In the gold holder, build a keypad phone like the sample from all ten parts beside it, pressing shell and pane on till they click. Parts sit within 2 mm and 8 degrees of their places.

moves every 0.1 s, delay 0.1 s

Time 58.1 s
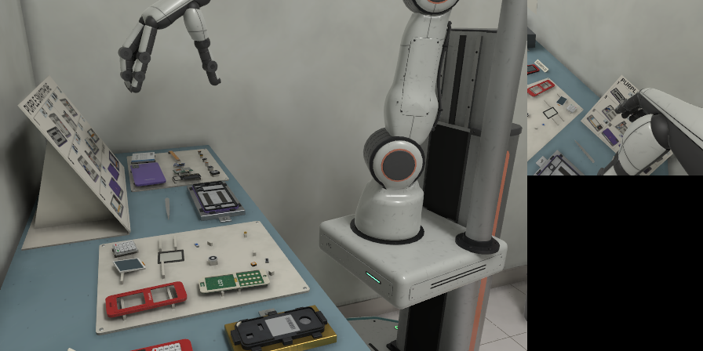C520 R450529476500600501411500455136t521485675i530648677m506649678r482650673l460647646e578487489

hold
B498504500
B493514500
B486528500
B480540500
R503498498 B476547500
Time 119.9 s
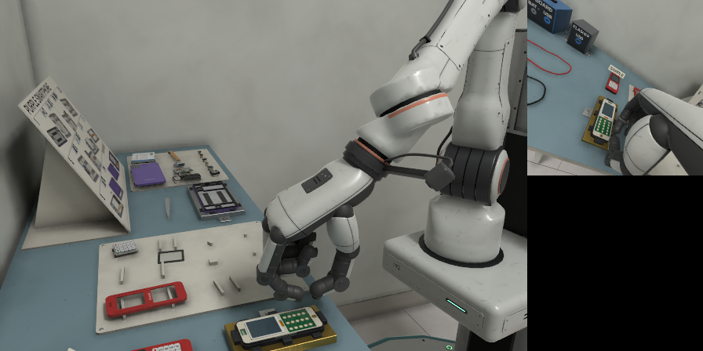C520 R508591379500600501401500485000t524553655i526581657m509562605r486557594l469555584e599486464

R501497500500515500500t500499500i500501500
R502499500500519500500
R502500501500519500500
R502500501500519500500
R502500500501519500500
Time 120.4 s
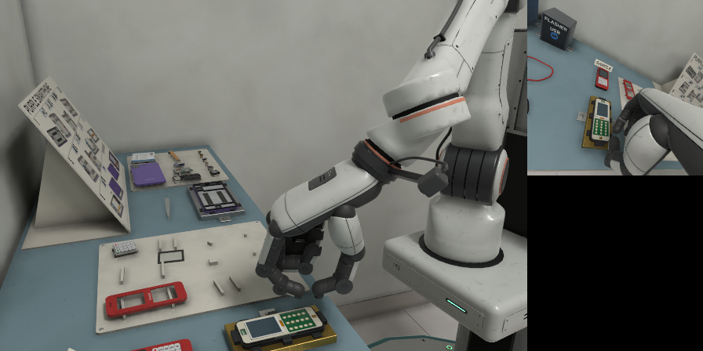C520 R509590379500600500401500511000t524552655i526582657m509562605r486557594l469555584e596486460

R502500500501519500500
R502500500501519499500
R502500500501519499500
R502501500500519500500
R502501501500519500500
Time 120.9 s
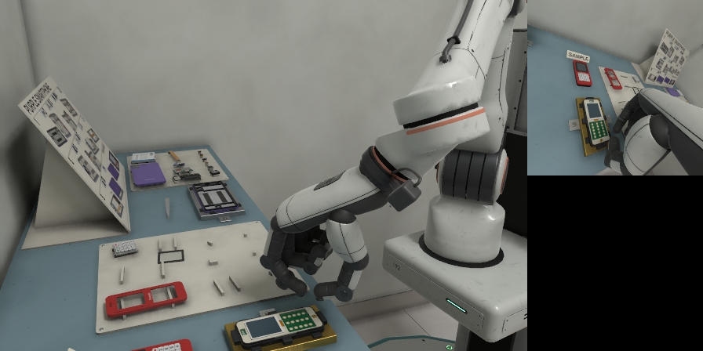C520 R510590379500600500411500546000t524552655i526582657m509562605r486557594l469555584e591488451

R502500501500519499500
R502500500501519499500
R502501500501519500500
R502501500500518500500
R502500501500518499500
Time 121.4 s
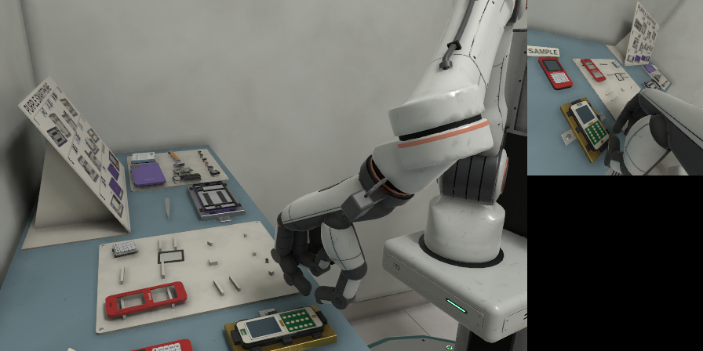C520 R511590379499600500433499574000t524552655i526582657m509562605r486557594l469555584e586491441

R501500501500519499500
R502501501500519500500
R502501501500519500500
R502500501500517499500
R501500501500511499500
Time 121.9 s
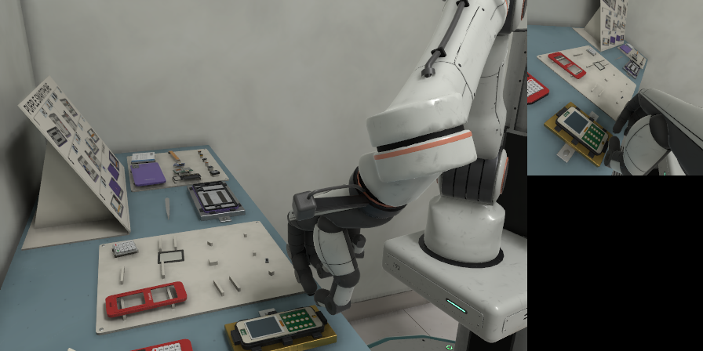C520 R512591379499600500463500593000t524552655i526582657m509562605r486557594l469555584e581494434

hold
hold
hold
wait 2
R501498502
hold
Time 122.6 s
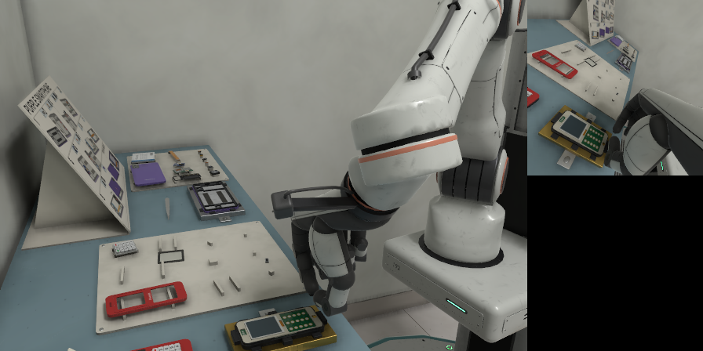C520 R512591379500600500473500596000t524552655i526582657m509562605r486557594l469555584e579496432

R500499502
hold
hold
R499500496500499500500
R497502491500498500500
R497505491500498500500
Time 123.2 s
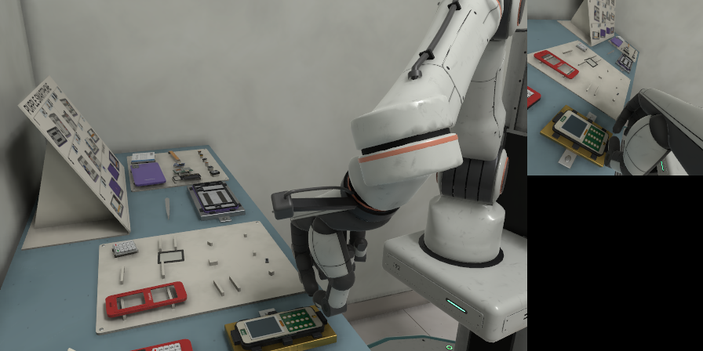C520 R512591378500600500472500596000t524552655i526582657m509562605r486557594l469555584e579496431

R497506493500498500500
R499506497500498500500
R500504500499498500500
R500501502499498500500
R499499503
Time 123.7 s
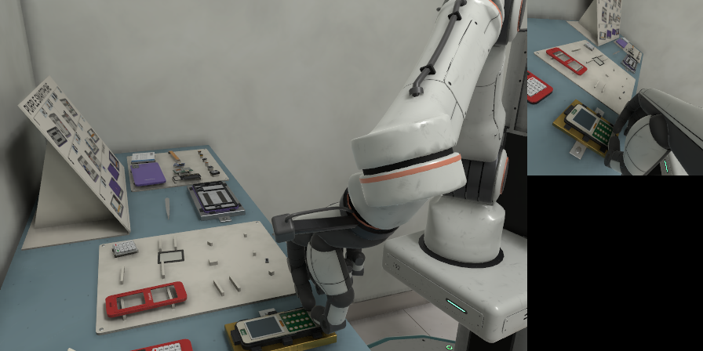C520 R511594375500600501468500595000t524552655i526582657m509562605r486557594l469555584e577498428

R499499504
R499499504
hold
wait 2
R500498500
R501496500
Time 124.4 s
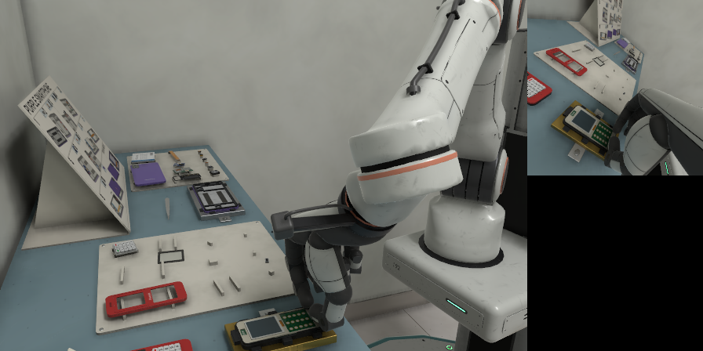C520 R510594376500600500467500595000t524552655i526582657m509562605r486557594l469555584e578497429

R501493500
R501490502
R503490508
R506493513
R507497516
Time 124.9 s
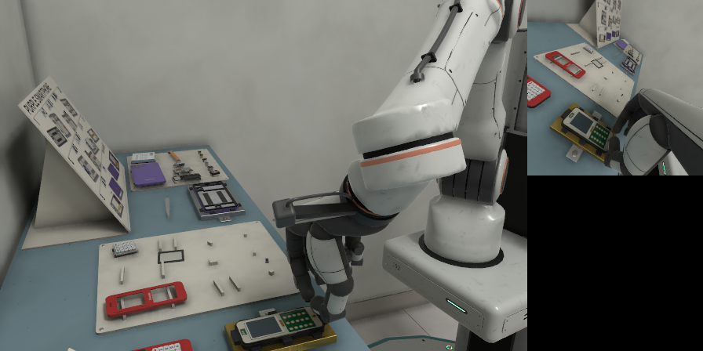C520 R511591376500600501467500595000t524552655i526582657m509562605r486557594l469555584e579496430

R507501516
R505501511
hold
hold
hold
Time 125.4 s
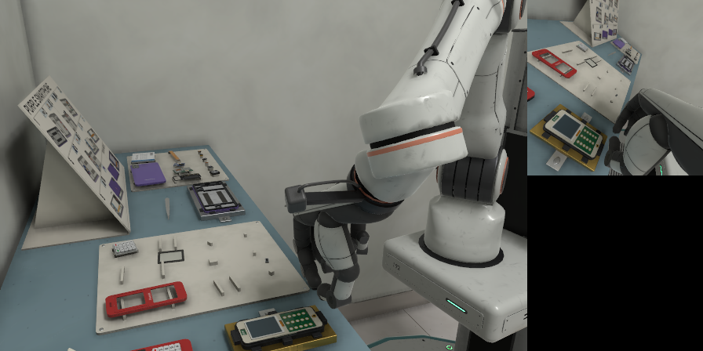C520 R513591382500600500467500595000t524552655i526582657m509562605r486557594l469555584e581494435

hold
R500495502
R499491503500499500500
R496489510500492500500
R494492518500485500500t500501500i500499500
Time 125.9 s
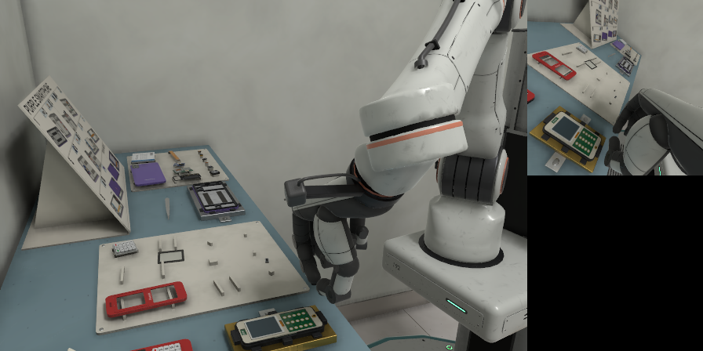C520 R513588383500600501466500594000t524552655i526582657m509562605r486557594l469555584e582493436

R493495523500481500500
R492498524500481501500
R491500524500481501500
R492501524500481500500
R492502524500481500500
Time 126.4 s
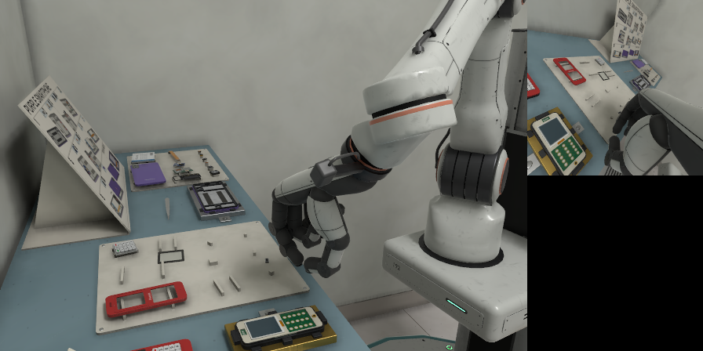C520 R508587394500600501436500576000t524553655i526581657m509562605r486557594l469555584e589488449

R492502524500481501500
R492501523500481501500
R492501524500481501500
R491502524499482501500
R491503524499482501500
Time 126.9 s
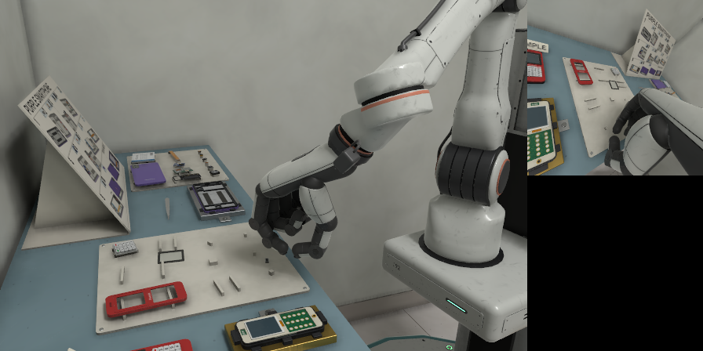C520 R504588405501600501414500552000t524553655i526581657m509562605r486557594l469555584e599486464

R492504523500481501500
R492506522500481501500
R492508521500481501500
R493509519500483501500
R496505512500489501500
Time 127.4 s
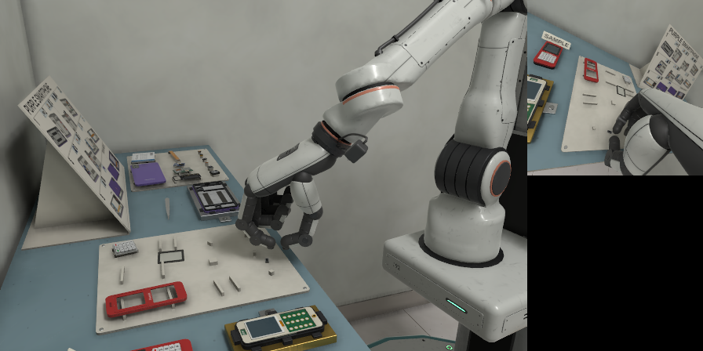C520 R499592418500600501401500515000t524553655i526581657m509562605r486557594l469555584e609487472

R498501505
hold
hold
hold
hold
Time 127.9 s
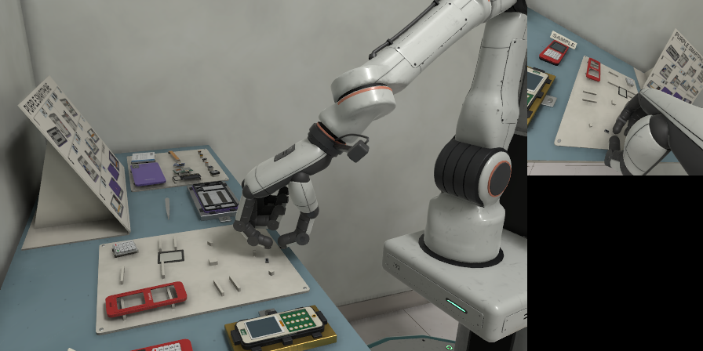C520 R498593420500600501400500509000t524553655i526581657m509562605r486557594l469555584e611487473

R501500500
R501501500
hold
R500500500
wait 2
R493502495
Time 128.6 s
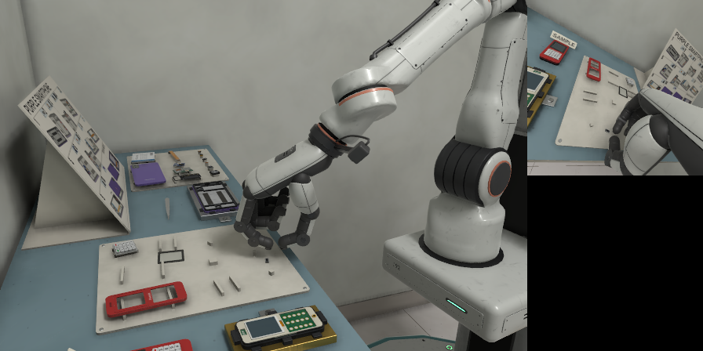C520 R499593420500600501400500509000t524553655i526581657m509562605r486557594l469555584e611487473

R487505490
R488509491
R495510496
R499508499
R500506500
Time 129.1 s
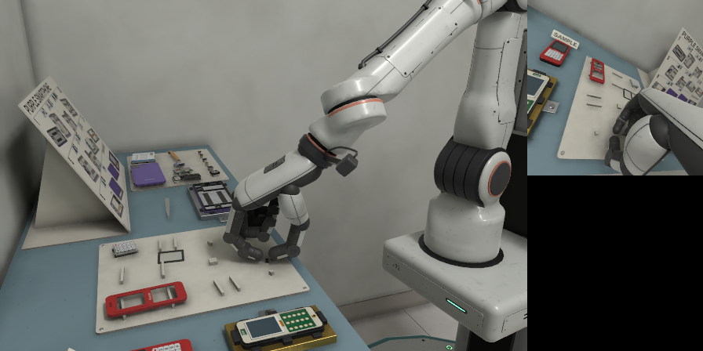C520 R494597416500600501400500509000t524553655i526581657m509562605r486557594l469555584e605486469

hold
R500500501
Rt500502500i500498500
Rt500504500i500495500
Rt500504500
Rt500504500i500495500
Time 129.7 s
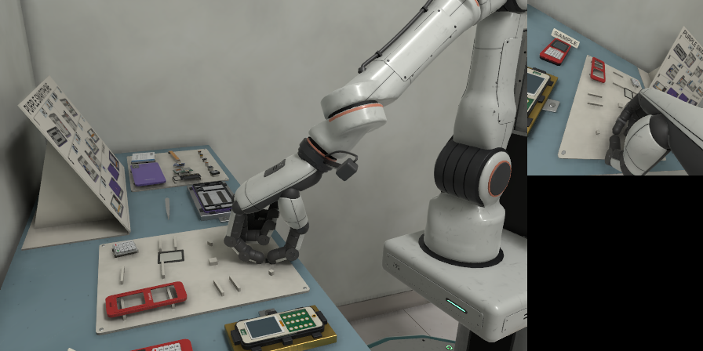C520 R494598416500600501400500509000t524555655i526578657m509562605r486557594l469555584e604486468

Rt500499500i500499500
Rt500502498i500498498m500500499r499500499l501500499
Rt501503498i501497498m500500495r500500496l501501496
hold
Rm500500495r500500496l501501496
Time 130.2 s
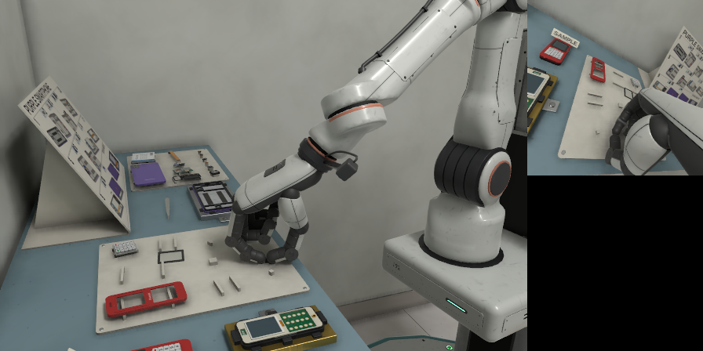C520 R494598416500600501400500509000t524555654i526577656m509562602r486557591l470556582e604486468

R500499500m500500496r500500496l501501497
R500495500m500500496r500500496l500501497
R500490500500499500500m500500496r500501496l500501497
R500482496500497500500m500500496r500501496l500501497
R499478490500496500500
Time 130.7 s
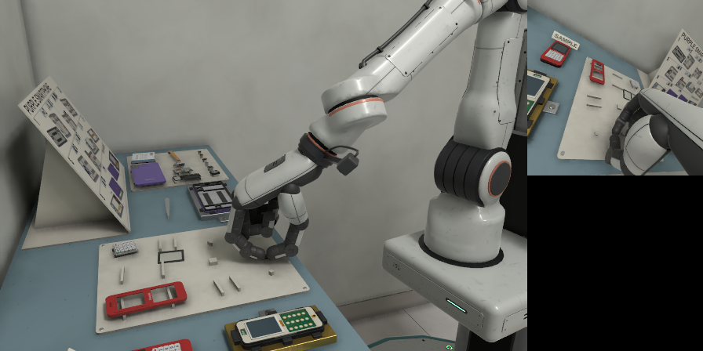C520 R494596416500600501400500508000t525556655i527577657m509562595r486558585l470558577e605486469

R497482478500495500500m500501497r499501497l500501498
R495490466500495500500
R494497460500495499500
R493499457499495500500m500501499r500502499
R493500459499495500500
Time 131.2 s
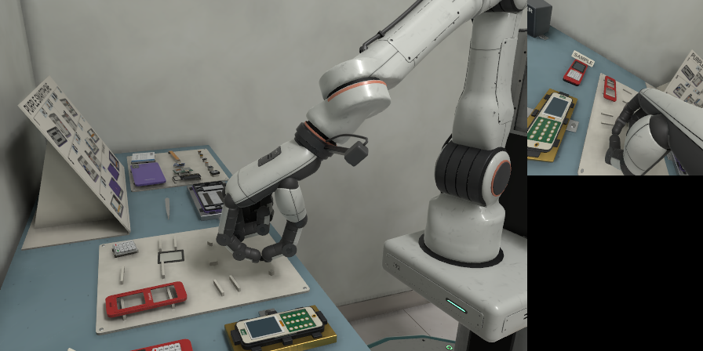C520 R492589400500600502400500499000t525556655i527577657m509563592r486559582l469559574e601486466

R494500459499494500500
R494500459499494500500
R493500459499495500500
R494501460499495500500
R494502462499495501500
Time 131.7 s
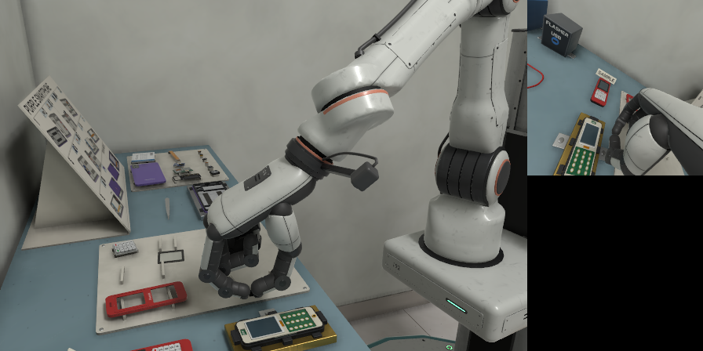C520 R488590377500600502401500489000t525556655i527577657m509564591r486560581l469559574e590487455

R496507472498495501500
R497511482498495500500
R499509493
R499505499
hold
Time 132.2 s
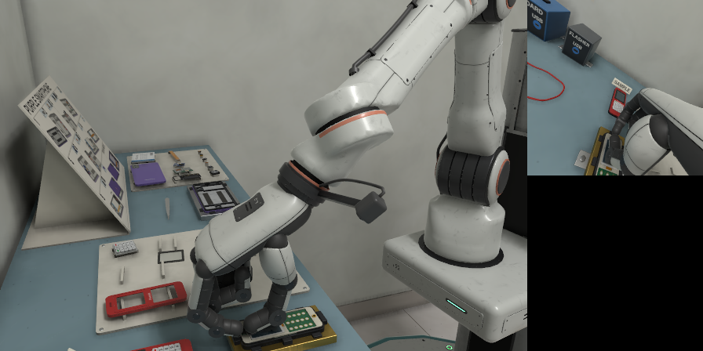C520 R487594366500600501402500482000t525556655i527577657m509564591r486560581l469559574e583490447

hold
R501499501
R501499501
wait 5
R500499502
hold
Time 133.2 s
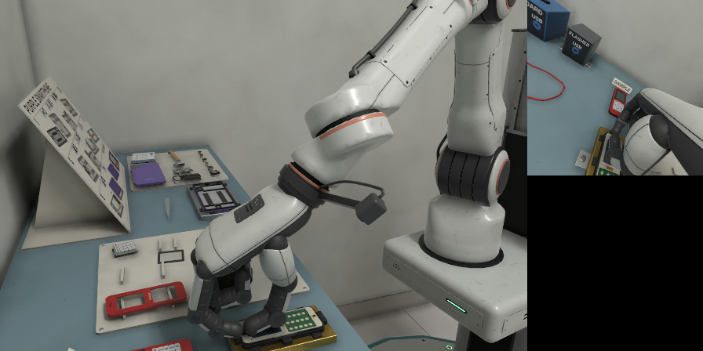C520 R487594366500600500402500482000t525556655i527577657m509564591r486560581l469559574e583490447

hold
R501499501
hold
hold
R501499501
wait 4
Rt500502499i500498499
Rt500499500i500499500
Ri500501500
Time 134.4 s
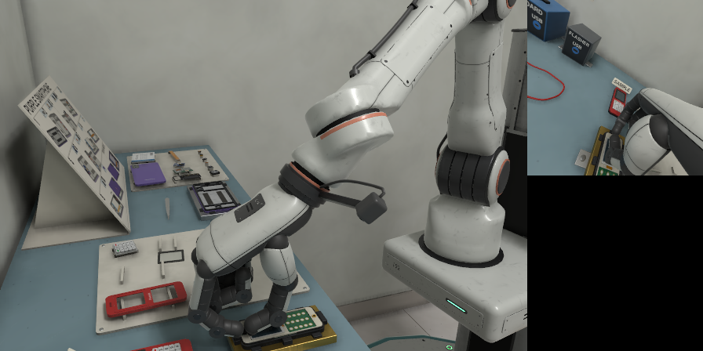C520 R487594366500600500402500482000t525556655i527577657m509564591r486560581l469559574e583490447

Rt500498500i500502500
Ri500503500m500499502r500499502l500499502
Ri499503500m500497505r500500504l501498505
Rt500499500m500500508r500499506l500499505
Rm500500505r500499505l500501504
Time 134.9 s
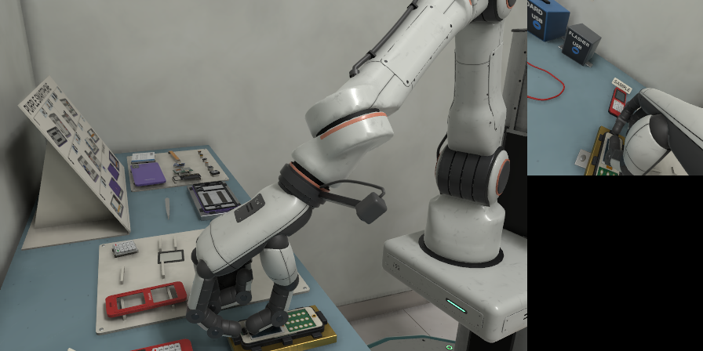C520 R487594366500600500402500482000t525553655i526580657m509561595r486560585l469557577e583490447

R500496501m500500503r499500505l500500504
R500492502m500500503r500500503
R496489507500499500500m500501505r500500503
R489488515500497500500r500499502l501499501
R480490525500496500500t500494500i499505500m499500503r500499502l501499501
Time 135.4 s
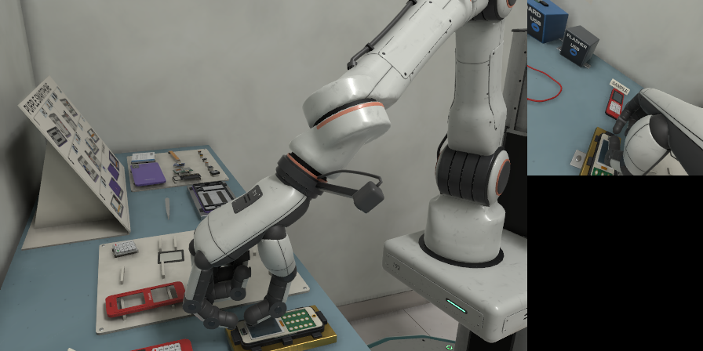C520 R486592367500600501402500482000t524553655i526581657m509562601r486559591l469557582e584489448

R473494534500496500500t500489500i499511500m499500502r500499502l501499501
R469498539500496500500t500487501i499512500m500499502r500499502l500499501
R467499540500496501500t500492500i499508500l500499501
R468499539500496501500
R468499540500496501500l501500501
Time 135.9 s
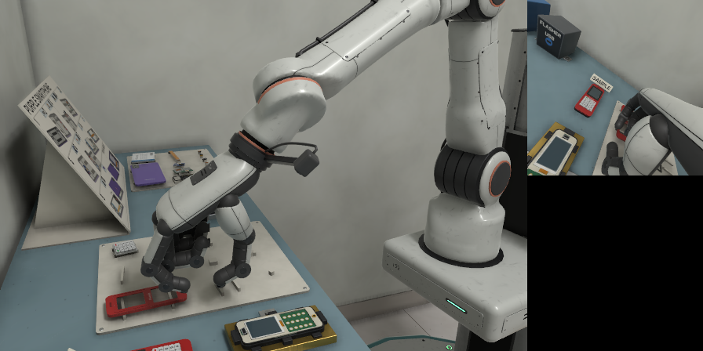C520 R470589386500600501404500473016t524540655i524594657m509562605r486557594l469555584e582489453

R468499540500496501500
R468499540500496500500
R469499539500496500500
R469499539500496501500
R468499540500497501500
